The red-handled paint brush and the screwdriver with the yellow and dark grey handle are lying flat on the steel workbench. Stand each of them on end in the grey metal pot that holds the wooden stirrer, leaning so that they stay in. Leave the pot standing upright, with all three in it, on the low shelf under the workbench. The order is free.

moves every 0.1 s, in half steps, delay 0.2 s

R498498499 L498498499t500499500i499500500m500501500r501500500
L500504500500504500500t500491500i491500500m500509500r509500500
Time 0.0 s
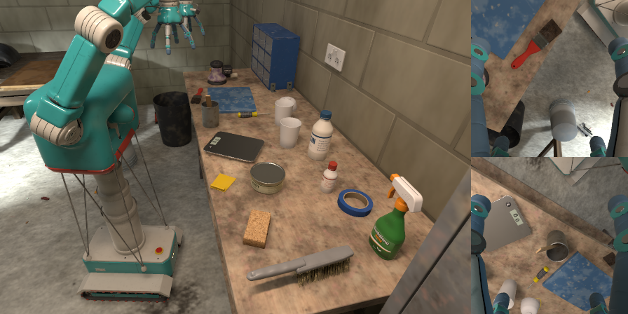C536 R446567510500600500501500600126t500427623i572500623m500572623r428500623e409544456 L446579613500600500498500400126t500573623i573500623m500427623r427500623e384559630

L499514502500508500500t500488500i488500500m500512500r512500500
R499496502 L500532503500516500500t500489500i489500500m500511500r511500500e503528520
L502550504500524500500t500492500i489500500m500511500r511500500e506542529
R499498502 L504570505500532500500t500494500i490500500m500510500r510500500e505552534
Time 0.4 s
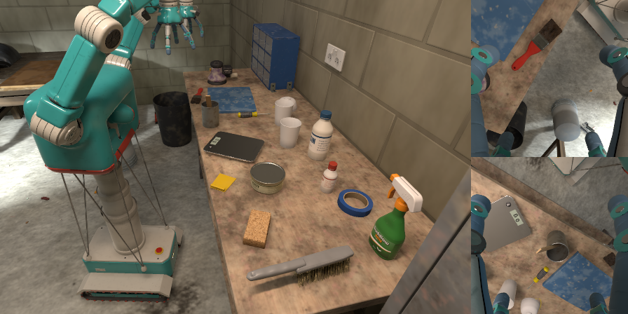C536 R446567510500600500501500600126t500427623i572500623m500572623r428500623e409544456 L446583614500600500491500400109t500561623i561500623m500439624r439500624e385562632

L504584505500536500500t500495500i496500500m500504500r504500500e499558534
L502592507500536500500t500495500i496500500m500504500r504500500e493554530
L501594508500534500500t500501500i493500500m500507500r507500500
L501594508500530500500t500488500i473500497m500527497r527500497
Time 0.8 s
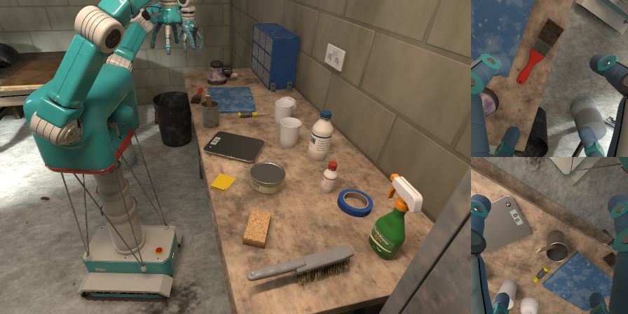C536 R446567510500600500501500600126t500427623i572500623m500572623r428500623e409544456 L447601615500600500467500406094t500554624i553500624m500447624r447500624e385573639

L502596507498528499500t500497500i499500500m500501500r501500500
L502596507498528499500t500487499i489500499m500511499r511500499
L502594507500526500500t500503499i512500500m500488500r488500500
L504594505500526500500
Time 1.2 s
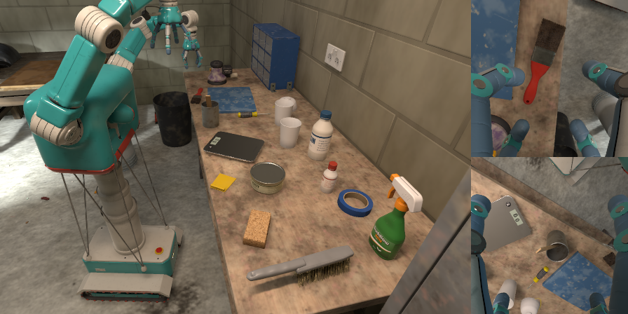C536 R446567510500600500501500600126t500427623i572500623m500572623r428500623e409544456 L448620616500600500449500414075t500548624i541500623m500459623r459500623e382579642

L505592504500526500500
L505582504500524500500t500503500i505500500m500495500r495500500
L504570501500522500500
L503552500498516499500
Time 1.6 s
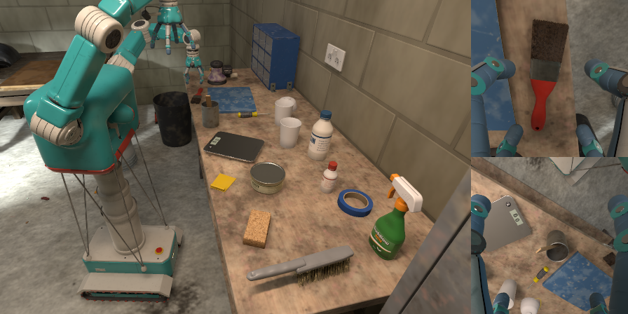C536 R446567510500600500501500600126t500427623i572500623m500572623r428500623e409544456 L449640617500600500433500426085t500550623i549500623m500451623r451500623e382584643

L500534500498510499500
L499516502500506500500
L499504502
L500498500
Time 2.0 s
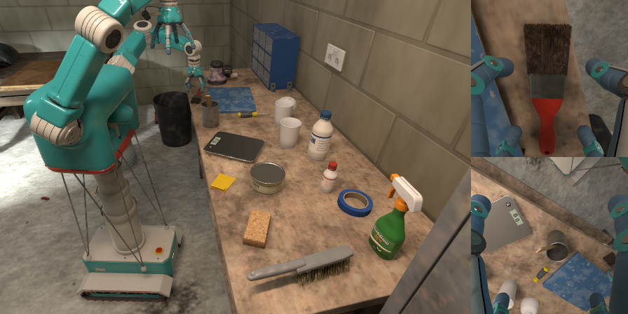C536 R446567510500600500501500600126t500427623i572500623m500572623r428500623e409544456 L449651618500600500425500434088t500551623i550500623m500450623r450500623e383585643

hold
hold
hold
hold
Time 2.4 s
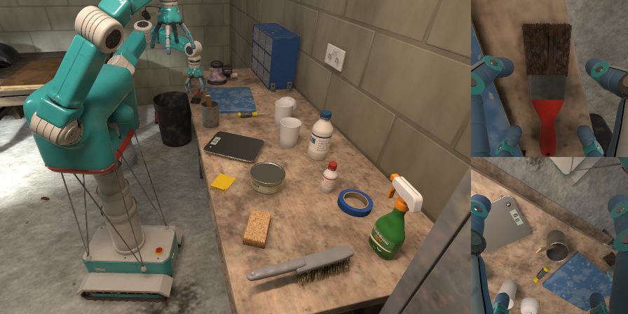C536 R446567510500600500501500600126t500427623i572500623m500572623r428500623e409544456 L450651618500600500425500434088t500551623i550500623m500450623r450500623e384585643

L497494500
hold
hold
hold
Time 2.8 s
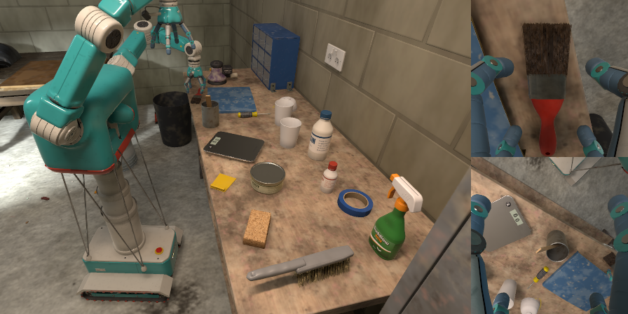C536 R446567510500600500501500600126t500427623i572500623m500572623r428500623e409544456 L449651618500600500425500434088t500551623i550500623m500450623r450500623e383585643

L500502500
L500510500
L501520498
L500528497
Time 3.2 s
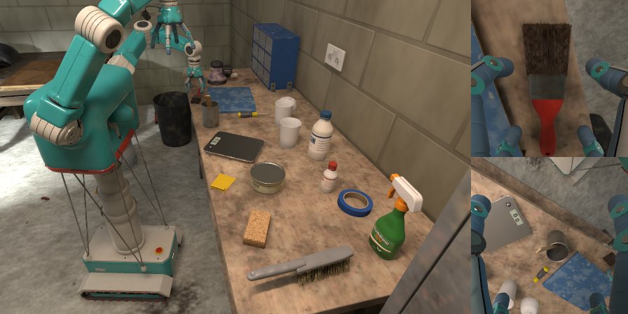C536 R446567510500600500501500600126t500427623i572500623m500572623r428500623e409544456 L450652618500600500425500434088t500551623i550500623m500450623r450500623e384585643

L500532497
L501532498
L500524500
L500514500
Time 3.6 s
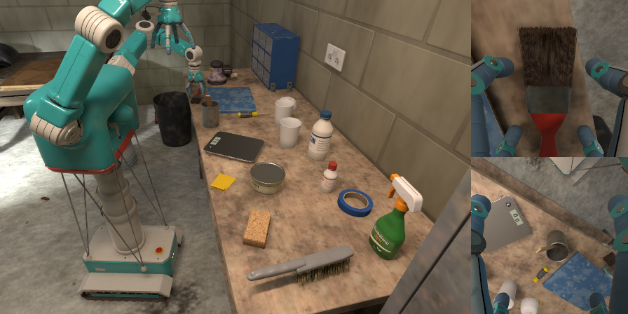C536 R446567510500600500501500600126t500427623i572500623m500572623r428500623e409544456 L450658617500600500425500434088t500551623i550500623m500450623r450500623e385585643

L498506499
hold
hold
hold
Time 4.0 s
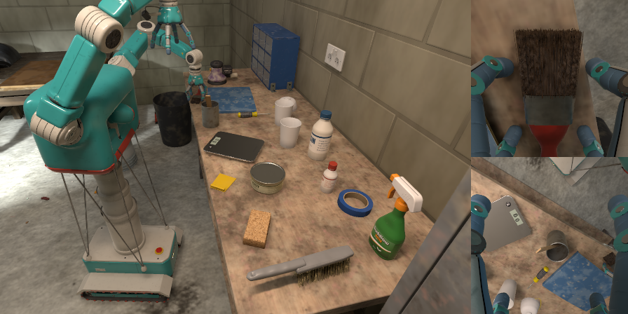C536 R446567510500600500501500600126t500427623i572500623m500572623r428500623e409544456 L450662617500600500425500434088t500551623i550500623m500450623r450500623e387585643

L500498500
L500502500
L499506502
L497508500
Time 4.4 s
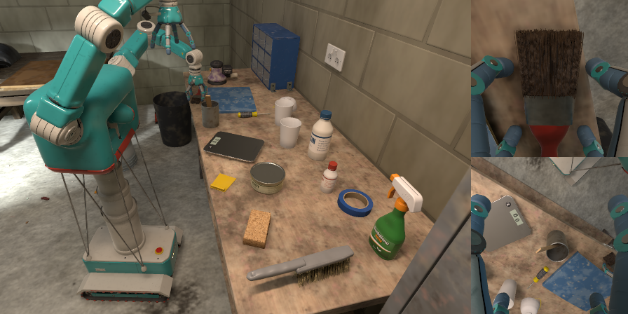C536 R446567510500600500501500600126t500427623i572500623m500572623r428500623e409544456 L450662617500600500425500434088t500551623i550500623m500450623r450500623e387585643

L497508500
L500506500
L500498500
hold
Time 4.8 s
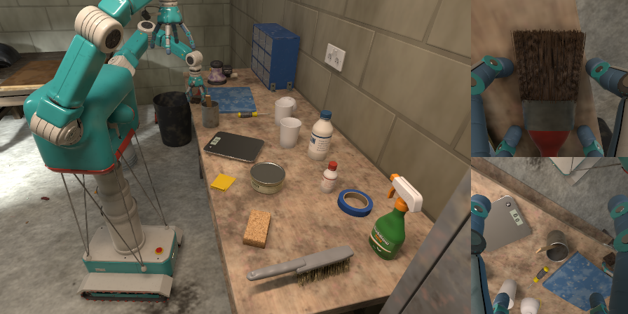C536 R446567510500600500501500600126t500427623i572500623m500572623r428500623e409544456 L450663617500600500425500434088t500551623i550500623m500450623r450500623e387585643

hold
hold
hold
hold
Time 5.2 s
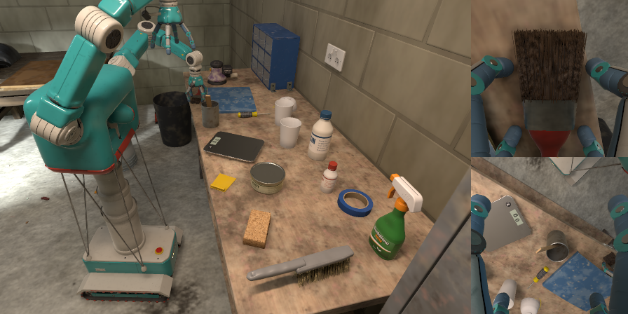C536 R446567510500600500501500600126t500427623i572500623m500572623r428500623e409544456 L450663617500600500425500434088t500551623i551500623m500449623r449500623e387585643

Lt500494500i495500500m500505500r505500500
Lt500487500i488500500m500512500r512500500
Lt500488500i488500500m500512500r512500500
L497498500t500489500i488500500m500512500r512500500
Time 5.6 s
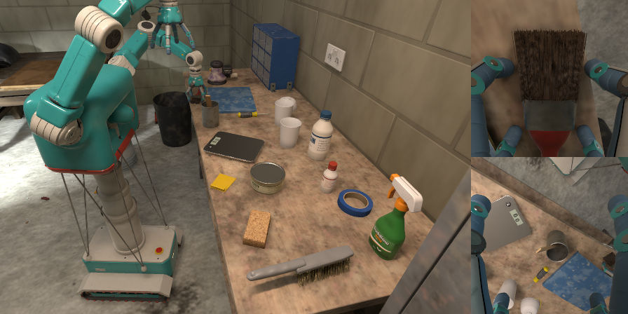C536 R446567510500600500501500600126t500427623i572500623m500572623r428500623e409544456 L450663617500600500425500434083t500547623i549500623m500451623r452500623e387585643

Lt500499500i499500500m500505500r504500500
Lt500486496i478500494m500520495r520500494
Lt500472490i460500484m500538485r538500484
Lt500465484i451500474m500547475r547500474
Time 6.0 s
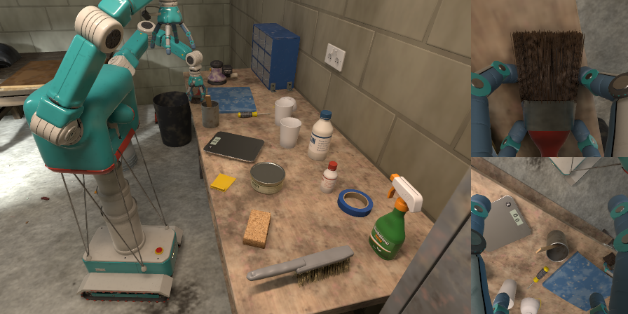C536 R446567510500600500501500600126t500427623i572500623m500572623r428500623e409544456 L450663617500600500425500434067t500540623i542500623m500459623r460500624e387585643

Lr545500476
Li453500475m500545476
hold
hold
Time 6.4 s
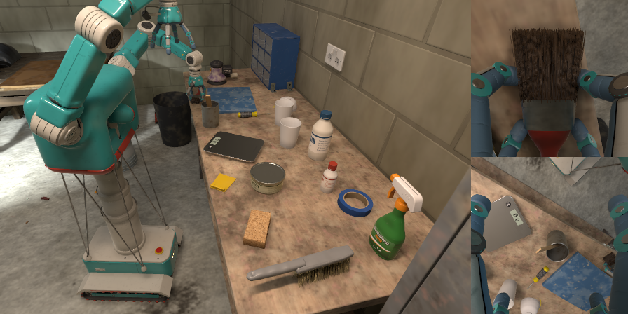C536 R446567510500600500501500600126t500427623i572500623m500572623r428500623e409544456 L450663617500600500425500434062t500537622i540500623m500462623r463500622e387585643

L499488494498498499500
L500478487497498498500
L501460476494498495500
L501444466489496494500
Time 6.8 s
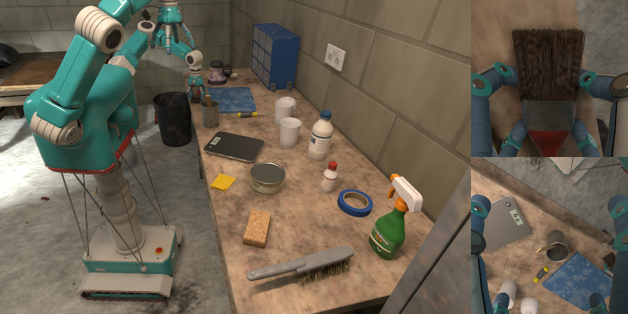C536 R446567510500600500501500600126t500427623i572500623m500572623r428500623e409544456 L450662617500600499425500434062t500537622i540500623m500462623r463500622e387585643

L502430454485494494500
L502422447483492492500
L506420442477490490500
L509420442471488488500
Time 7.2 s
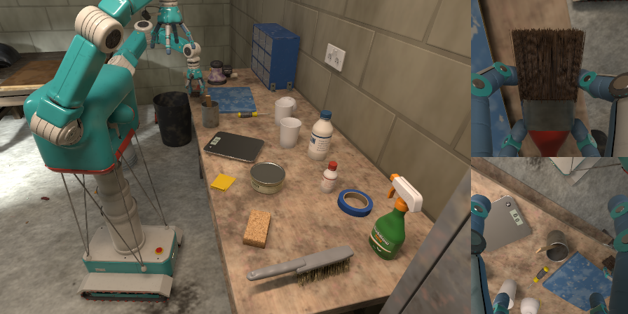C536 R446567510500600500501500600126t500427623i572500623m500572623r428500623e409544456 L451650608505599490427497431062t500537622i540500623m500462623r463500622e384585643

L511424441462486487500
L513428440456486485500
L515428439455484484500
L515428439454484485500
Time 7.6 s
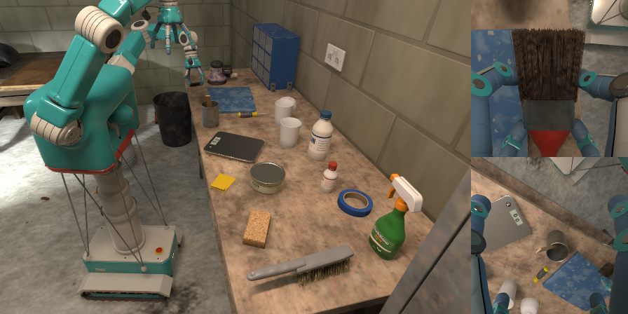C536 R446567510500600500501500600126t500427623i572500623m500572623r428500623e409544456 L454631593519591464434484426062t500537622i540500623m500462623r463500622e380585644

L514430438452484487500
L514430438451486489500
L515430439448488489500i453501475m501545476r544501476
L517432438448488489500i453501475m501545476r544501476
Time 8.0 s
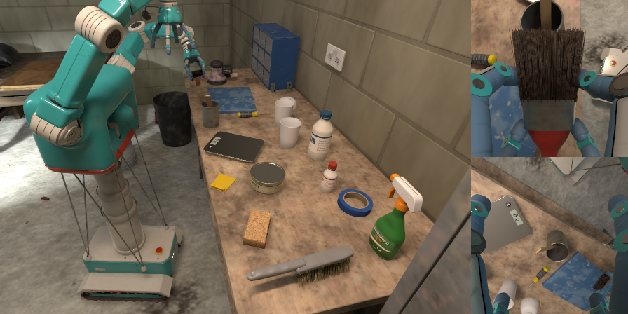C536 R446567510500600500501500600126t500427623i572500623m500572623r428500623e409544456 L458617580532574441440468427062t500537622i540500623m500462623r463500622e378586644

L518440436452488491500i453501475m501545476r544501476
L519448432452490491500i453501475m502545476r544501476
L523462425453494492500i453501475m502545476r544501476
L526476425455496494500i453501475m502545476r544501476
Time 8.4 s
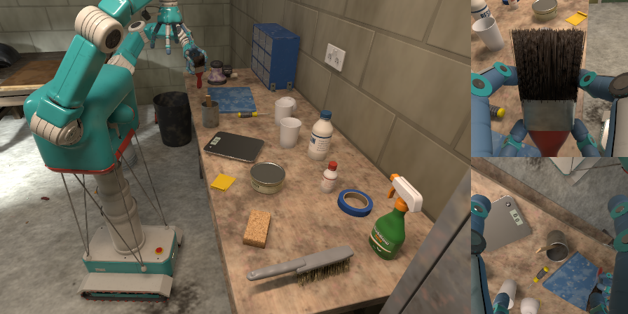C536 R446567510500600500501500600126t500427623i572500623m500572623r428500623e409544456 L463602564544541420442444440062t500537622i540500623m500462623r463500622e379585644

L527488433464496495500i453501475m502545476r544501476
L523496445472496497500i453501475m502545476r544501476
L517498458478496496500i453501475m502545476r544501476
L510498470484498498500i453501475m502545476r544501476
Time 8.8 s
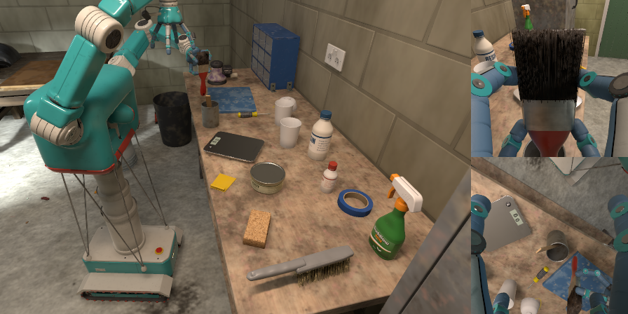C536 R446567510500600500501500600126t500427623i572500623m500572623r428500623e409544456 L469598550547518414441433454062t500537622i540500623m500462623r463500622e387583642

L504498485i453501475m502545476r544501476
L501496496496500499500i453501475m502545476r544501476
Li453501475m502545476r544501476
Li453501475m502545476r544502476
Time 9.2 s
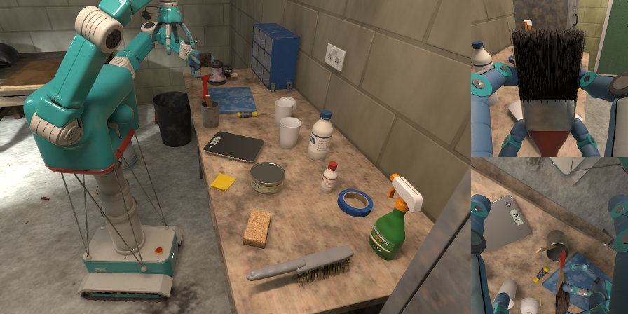C536 R446567510500600500501500600126t500427623i572500623m500572623r428500623e409544456 L471598545548509413441430460062t500537622i540500623m500462623r463500622e394586641

Li453502475m502545476r544502476
L498498499501496498500i453502475m502545476r544502476
L498500499503488500500i453502475m502545476r544502476
L498504499503482500500i453502475m502545476r544502476
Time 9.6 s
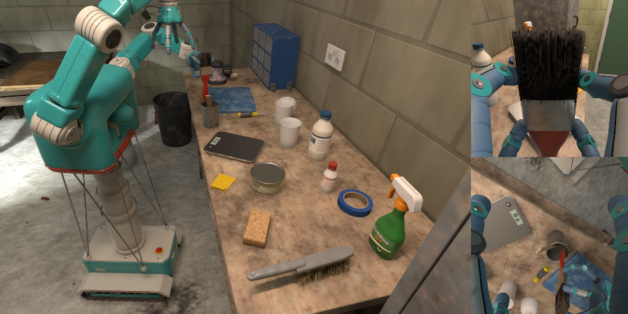C536 R446567510500600500501500600126t500427623i572500623m500572623r428500623e409544456 L471598545549509413441430460062t500537622i540500623m500462623r463500622e394586641

L498508499504476498500i453502475m503545476r544502476
L498514499506474499500i453502475m503545476r544502476
L498516499507478500500i453502475m503545476r544502476e509518502
L501520496506484499500i453502475m503545476r544502476
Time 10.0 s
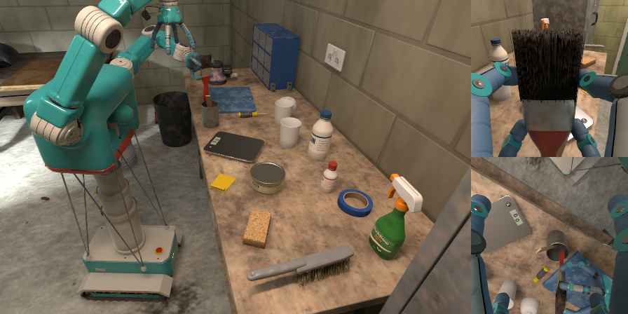C536 R446567510500600500501500600126t500427623i572500623m500572623r428500623e409544456 L472601545561511422448431450062t500537622i540500623m500462623r463500622e394590643

L502530494506492502500i453502475m503545476r544502476
L504538495506498505500i453502475m503545476r544502476
L503538492506500505500i453502475m503545476r544502476
L503538492508500506500i453502474m503545476r544502476
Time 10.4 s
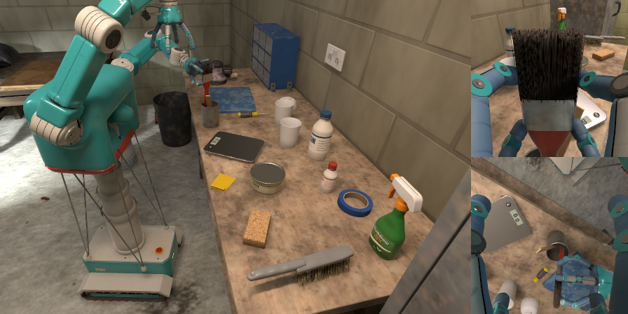C536 R446567510500600500501500600126t500427623i572500623m500572623r428500623e409544456 L473607544569515429454433441062t500537622i540500623m500462623r463500622e397594643

L504538491510500507500i453502474m503545476r544502476
L504538491510500507500i453502474m503545476r544502476
L504538491508500506500i453502474m503544476r544502476
L505536494508500506500i453502474m503544476r544502476
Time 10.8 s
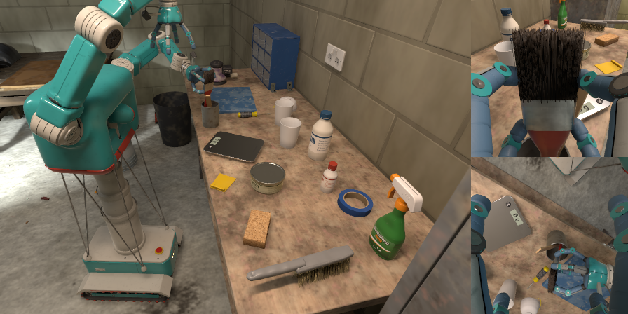C536 R446567510500600500501500600126t500427623i572500623m500572623r428500623e409544456 L474617542567524430458435437062t500537622i540500622m500462623r463500622e402596641

L505532496508500506500i453502474m503544476r544502476
L504526498506500505500i453502474m503544476r544502476
L504524498505500504500i453502474m503544476r544502476
L503520500505500504500i453502474m503544476r543502476
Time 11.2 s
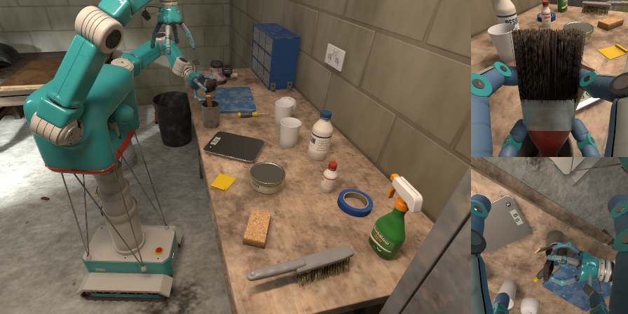C536 R446567510500600500501500600126t500427623i572500623m500572623r428500623e409544456 L475624541566530432460437434062t500537622i540500622m500462622r463500622e405598640

L502514501505500504500i453502474m503544476r543502476
L502508501i453502474m503544477r543502477
Li453502474m503544477r543502477
Li453502474m503544477r543502477
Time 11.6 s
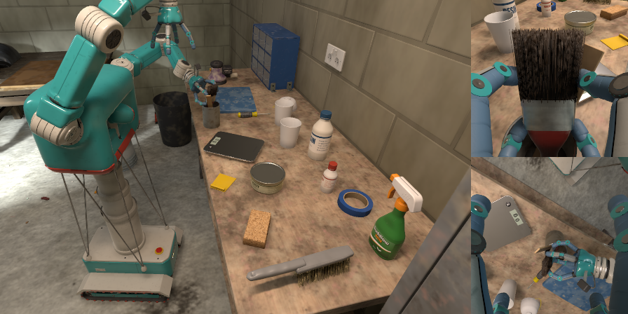C536 R446567510500600500501500600126t500427623i572500623m500572623r428500623e409544456 L476629541566534433462438432062t500537622i540500622m500462622r463500622e407598639

Li453502474m503544477r543502477
Li453502474m503544477r543502477
Lt500477492i466502487m502532488r531502488
Lt500494499i491500499m501508499r508500499
L498496499t500501500i501500500m500499500r499500500
Lt500502500i502500500m500498500r498500500
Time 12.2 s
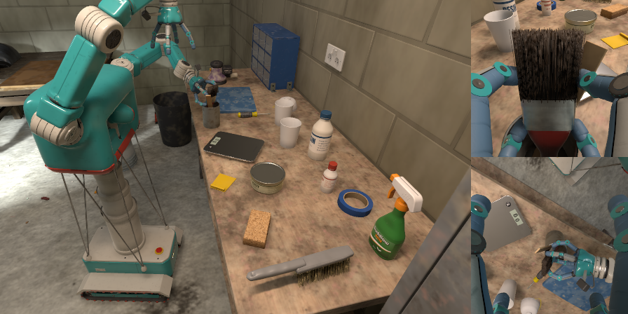C536 R446567510500600500501500600126t500427623i572500623m500572623r428500623e409544456 L476629541566534433462438432062t500538622i540500623m500462623r463500622e407598639

Lt500502500i502500500m500498500r498500500
Lt500504500i504500500m500496500r495500500
Lt500508500i507500500m500493500r492500500
Lt500508500i507500500m500494500
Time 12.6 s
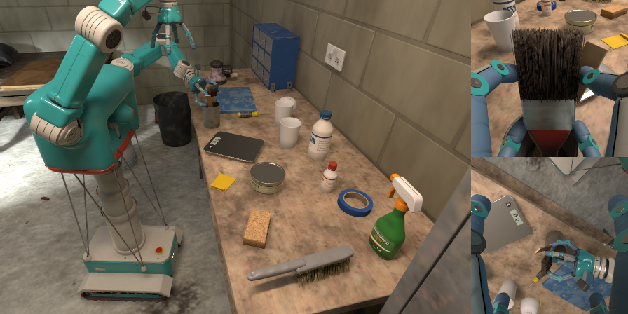C536 R446567510500600500501500600126t500427623i572500623m500572623r428500623e409544456 L476629541566534433462438432069t500541623i543500623m500459623r460500623e408598639

Lt500504500i502500500
hold
hold
L499494502
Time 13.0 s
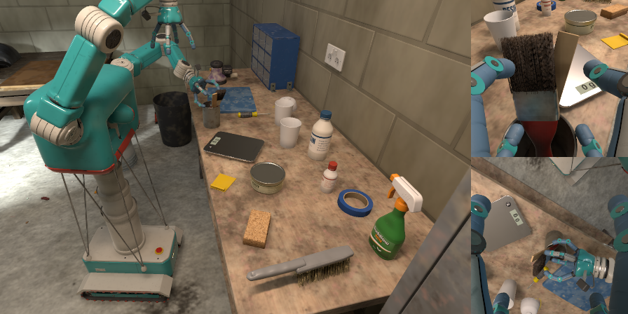C536 R446567510500600500501500600126t500427623i572500623m500572623r428500623e409544456 L476629541566534433462438432082t500548623i549500623m500453623r453500623e408598639

L497492500
L496490502
L491488508
L481482518
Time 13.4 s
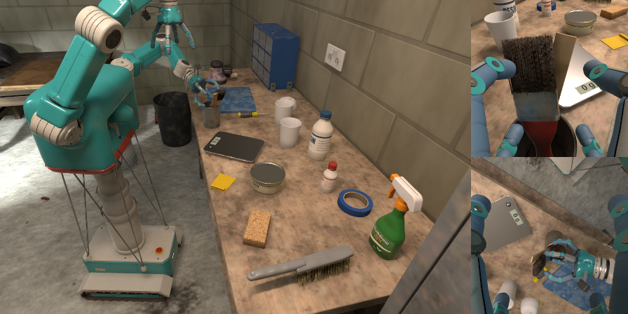C536 R446567510500600500501500600126t500427623i572500623m500572623r428500623e409544456 L476629541566534433462438432082t500548623i548500623m500452623r452500623e407598639

L472476527
L468472533
L469472532
L476478525
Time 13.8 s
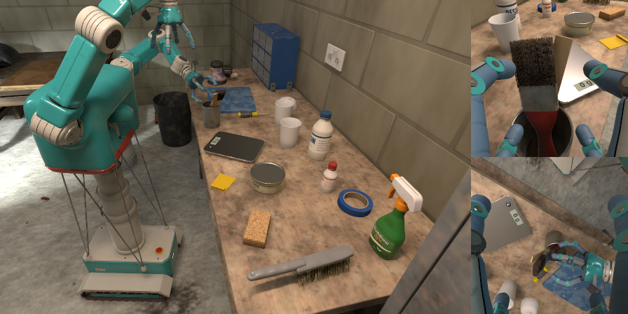C536 R446567510500600500501500600126t500427623i572500623m500572623r428500623e409544456 L471624547566534433462438432082t500548623i548500623m500452623r452500623e398593642

L484486515
L492492507
hold
hold
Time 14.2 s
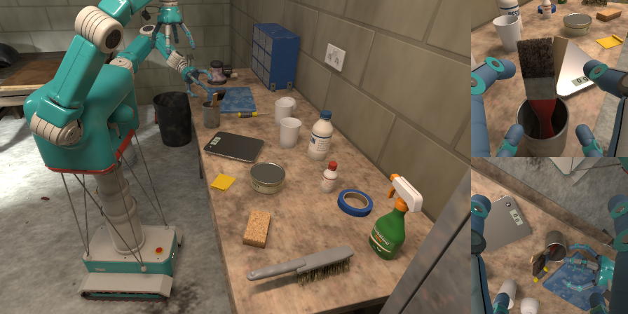C536 R446567510500600500501500600126t500427623i572500623m500572623r428500623e409544456 L467621551566534433462438432082t500548623i548500623m500452623r452500623e391590644

hold
hold
L497498500
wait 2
L500498500498498506500t500497500i498500500m500502500r502500500
L502498501494494511500t500494500i495500500m500505500r505500500
L505496504490490520500i495500500m500505500r505500500
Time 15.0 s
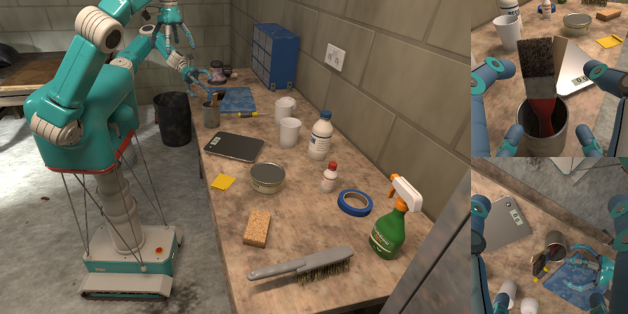C536 R446567510500600500501500600126t500427623i572500623m500572623r428500623e409544456 L467621551565534433462437432082t500548623i548500623m500452623r452500623e390589644

L508496506486486532500t500495500i495500500m500505500r505500500
L510496507481482538500t500499500i499500500m500501500r501500500
L511496508480478543500t500491499i486500498m500514498r514500498
L513496510479476544500t500498500i497500500m500503500r503500500
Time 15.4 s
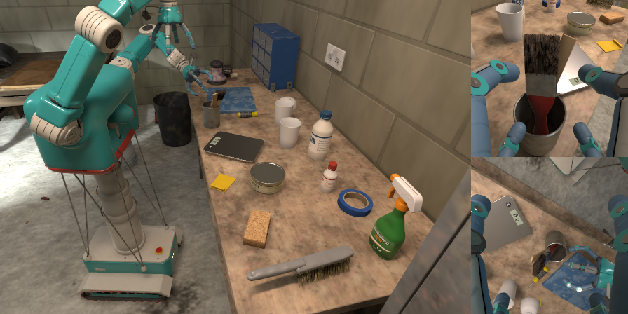C536 R446567510500600500501500600126t500427623i572500623m500572623r428500623e409544456 L469621552564540435481426435071t500542623i543500623m500458623r457500623e392588643

L511496508478476546500t500489498i485500497m500515497r515500497
L511496508479472544500t500502501i503500501m500496501r496500501
L511496508482470544500r495500501
L513496510482470544500
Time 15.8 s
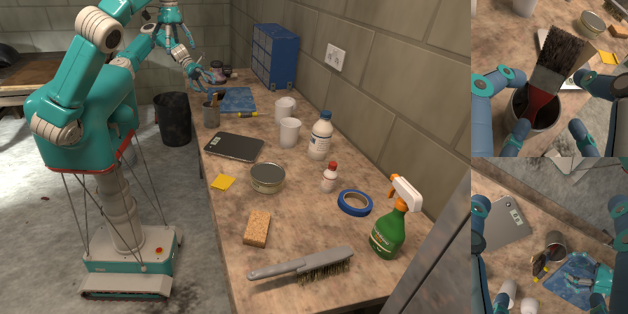C536 R446567510500600500501500600126t500427623i572500623m500572623r428500623e409544456 L471621554561549438514416447057t500536622i535500622m500465622r465500622e394587642

L513496510480470543500
L513496510482468541500t500501500i502500500
L511496508483466540500
L511496508484466541500
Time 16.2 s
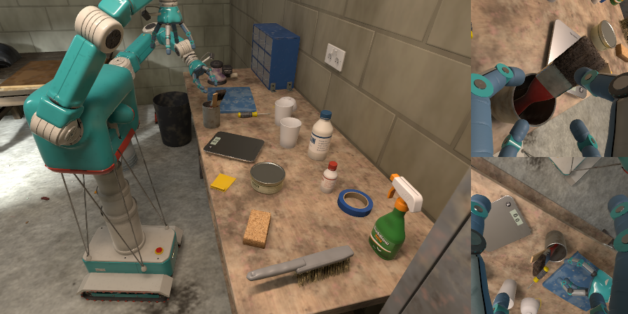C536 R446567510500600500501500600126t500427623i572500623m500572623r428500623e409544456 L474621556556560443551421467065t500539623i539500623m500461623r461500623e397586641

L511496508486464539500
L513496510486462539500
L516500509485462536500
L518502509486460535500e524492485
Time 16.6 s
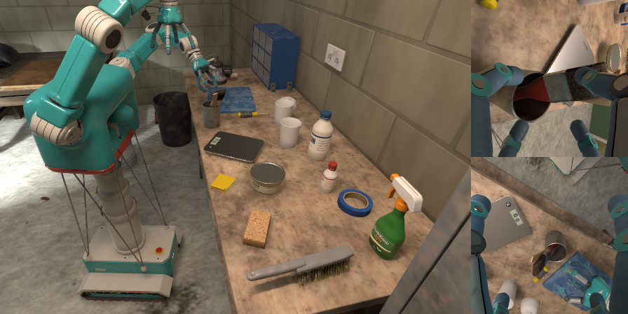C536 R446567510500600500501500600126t500427623i572500623m500572623r428500623e409544456 L477621558550570450581441498066t500540623i540500623m500461623r460500623e403585638

L522504511488458536500e526488482
L524508511489458534500e527490480
L526510509489456534500
L527510510490456533500
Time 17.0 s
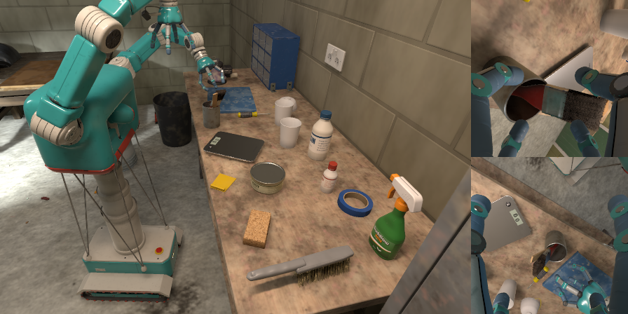C536 R446567510500600500501500600126t500427623i572500623m500572623r428500623e409544456 L482623561544578456589467530066t500540623i540500623m500461623r460500623e408583634

L527508510490456533500
L526510509492454531500
L524510511493452530500
L526510512494452528500
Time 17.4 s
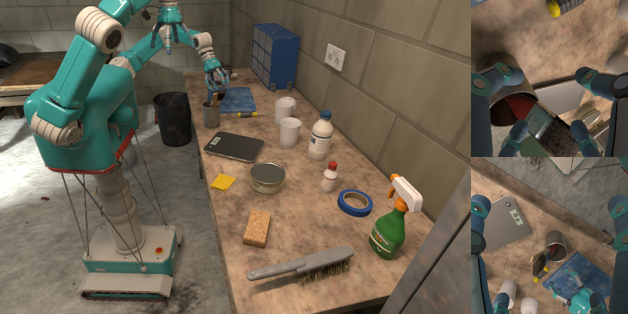C536 R446567510500600500501500600126t500427623i572500623m500572623r428500623e409544456 L487625563538585462581489557066t500540623i540500623m500461623r460500623e413583631

L527510510497452528500
L528510509497452528500e530492470
L527510508495450526500e530490467
L525514506498450526500
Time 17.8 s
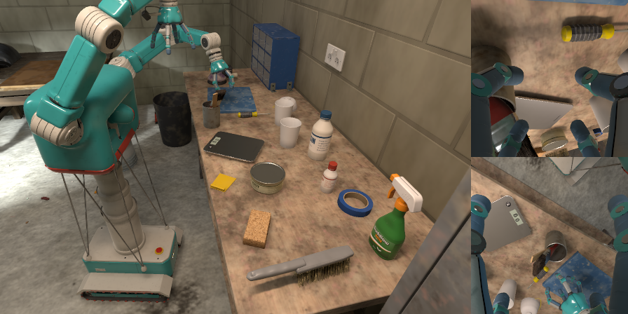C536 R446567510500600500501500600126t500427623i572500623m500572623r428500623e409544456 L493628566531591471556508583066t500540623i540500623m500460623r460500623e420582626

L526518505499448524500
L530520500500448523500
L530522497502448521500
L530524497503448520500
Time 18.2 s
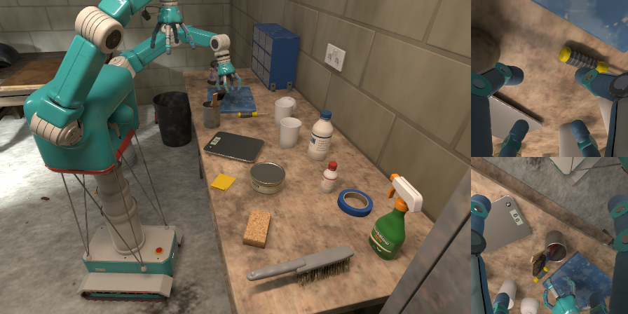C536 R446567510500600500501500600126t500427623i572500623m500572623r428500623e409544456 L500633567521596479513518597066t500540623i540500623m500460623r460500623e429582616

L530526497504446518500e533504452
L528524496505446516500
L528524496505446516500
L528532496508446516500
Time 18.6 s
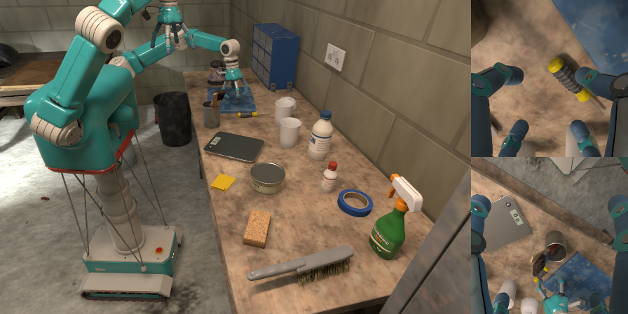C536 R446567510500600500501500600126t500427623i572500623m500572623r428500623e409544456 L506639567513598488471515594066t500540623i540500623m500460623r460500623e437583606

L528536496509448514500
L526538495506454512500
L521538496506460509500
L512530497505472506500
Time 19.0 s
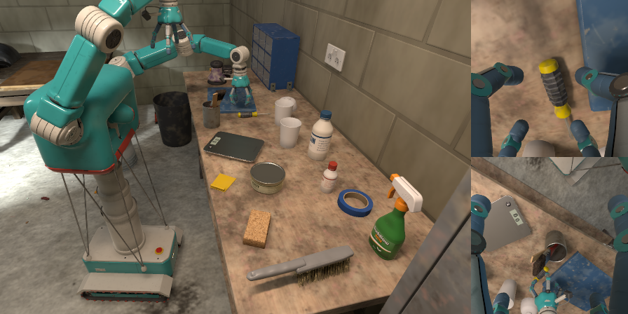C536 R446567510500600500501500600126t500427623i572500623m500572623r428500623e409544456 L513646566504600497435505576066t500540623i540500623m500460623r460500623e444589593

L506518499505484504500
L503506500502492501500
L500500500
hold
